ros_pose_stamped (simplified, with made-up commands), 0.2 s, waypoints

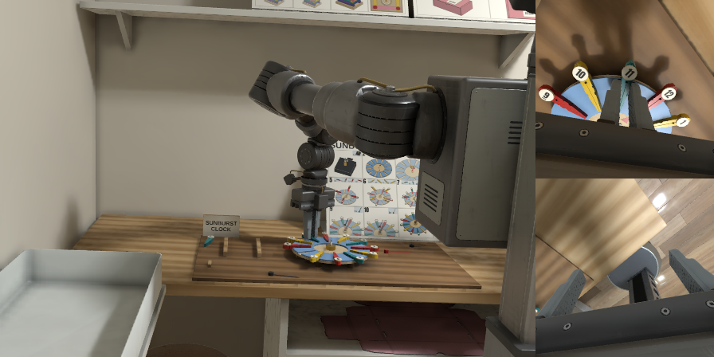R 403 -284 258, 0 0 -100, -50 -87 0, 110. L 589 303 49, 0 1 -100, 51 -86 -1, 12. Camera -963 526 488, 98 -7 -19, -6 -100 5
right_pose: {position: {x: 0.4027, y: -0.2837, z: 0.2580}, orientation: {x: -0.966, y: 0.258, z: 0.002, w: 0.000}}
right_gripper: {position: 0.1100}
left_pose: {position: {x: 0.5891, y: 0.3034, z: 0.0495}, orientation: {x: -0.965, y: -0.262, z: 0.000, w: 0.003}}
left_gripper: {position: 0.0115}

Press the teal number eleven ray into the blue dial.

right_pose: {position: {x: 0.4027, y: -0.2839, z: 0.2579}, orientation: {x: -0.966, y: 0.258, z: 0.002, w: 0.000}}
left_pose: {position: {x: 0.5893, y: 0.3033, z: 0.0518}, orientation: {x: -0.965, y: -0.262, z: 0.000, w: 0.004}}
left_gripper: {position: 0.0070}
